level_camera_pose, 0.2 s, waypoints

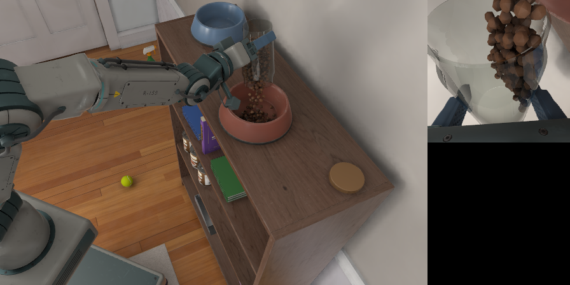R 103 485 657, 71 7 70, -52 73 45, 72. Camera 1280, -1 80 60, 100 1 0
R526621414571507570448573545072

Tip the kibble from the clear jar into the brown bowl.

R527618411573497568450566557062
